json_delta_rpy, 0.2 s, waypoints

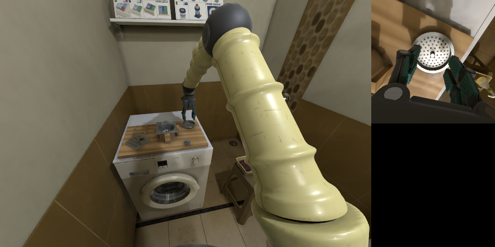R 878 -276 100, -1 -1 -100, 0 -100 1, 58. Camera 136 -27 564, 80 -24 -55, -29 -96 0

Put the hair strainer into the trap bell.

{"arm": {"position": {"x": -0.8, "y": 0.8, "z": -9.0}, "rotation": {"roll": 0.5, "pitch": -0.5, "yaw": 0.1}}}
